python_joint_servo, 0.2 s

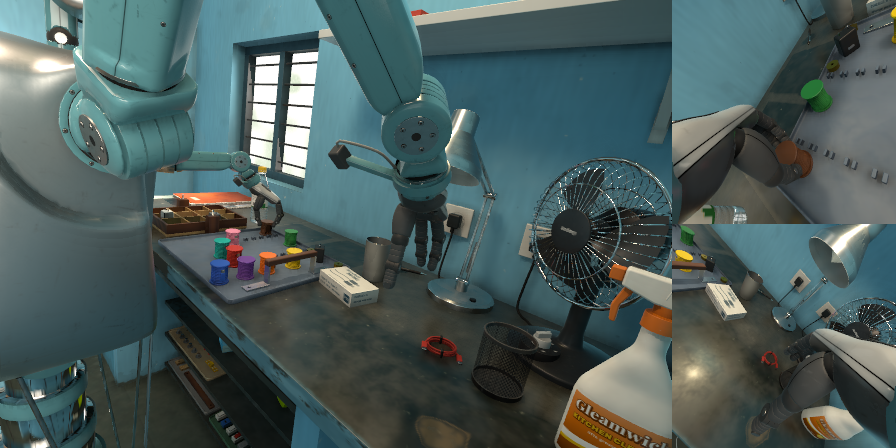R joints 24 147 -57 127 -1 15 118, 302 -500 206, 0 0 -100, 100 0 0, 96, tips 15 -12 123, 21 106 124, 4 106 125. L joints 71 25 -59 58 69 -57 -14, 657 172 49, 0 0 -100, -79 61 0, 30, tips 15 -23 124, 21 -68 125, 4 -69 125. Torso joints 330. Base. Camera -135 -672 376, 79 56 -25, 60 -79 13
right.servo_j([0.411, 2.558, -0.989, 2.211, -0.013, 0.264, 2.060])
right.gripper.move(0.096)
right.move_thumb(0.015, -0.012, 0.123)
right.move_index(0.021, 0.106, 0.124)
right.move_middle(0.004, 0.106, 0.125)
left.servo_j([1.237, 0.437, -1.025, 1.013, 1.201, -1.002, -0.248])
left.gripper.move(0.030)
left.move_thumb(0.015, -0.023, 0.124)
left.move_index(0.021, -0.068, 0.125)
left.move_middle(0.004, -0.069, 0.125)
torso.move(0.330)
base.move(0.000, 0.000, 0.000)

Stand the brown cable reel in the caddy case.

right.servo_j([0.412, 2.559, -0.990, 2.211, -0.014, 0.265, 2.059])
left.servo_j([1.263, 0.451, -1.017, 1.045, 1.201, -1.042, -0.224])
left.gripper.move(0.015)
left.move_thumb(0.018, -0.048, 0.116)
left.move_index(0.021, -0.053, 0.120)
left.move_middle(0.004, -0.059, 0.122)
